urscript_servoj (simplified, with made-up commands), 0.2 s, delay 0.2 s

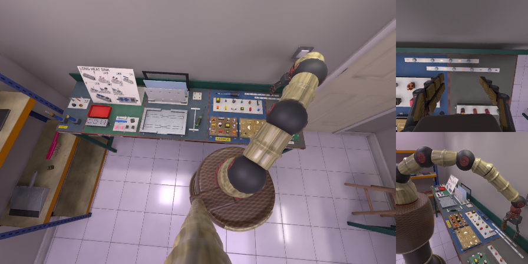R joints 51 63 20 48 2 48 -36, 534 -600 90, 4 0 -100, -28 -96 -1, 90. Torso joints 419. Base. Camera 33 167 1051, 34 -9 -93, -27 -96 0
servoj([0.8836, 1.0941, 0.3438, 0.8326, 0.0367, 0.8381, -0.6215])
rq_move(81)
set_torso([0.419])
set_base([0.000, 0.000, 0.0000])

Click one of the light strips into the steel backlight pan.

servoj([0.8792, 1.3210, 0.2383, 0.6263, 0.0392, 0.8998, -0.5528])
set_base([0.000, 0.000, 0.0001])
